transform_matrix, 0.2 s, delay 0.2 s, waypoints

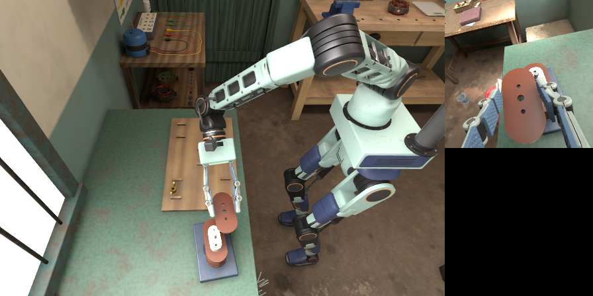R 499 288 155, -15 79 -59, 99 17 -2, 57. Base. Camera 533 640 814, -4 -65 -76, -100 2 3
matrix: -0.082 0.986 -0.146 0.499 0.587 0.166 0.793 0.288 0.806 -0.021 -0.592 0.155; gripper: 0.057
base: 0.000 0.000 0.000

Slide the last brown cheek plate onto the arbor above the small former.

matrix: -0.082 0.986 -0.144 0.523 0.587 0.165 0.792 0.339 0.805 -0.020 -0.593 0.152; gripper: 0.045
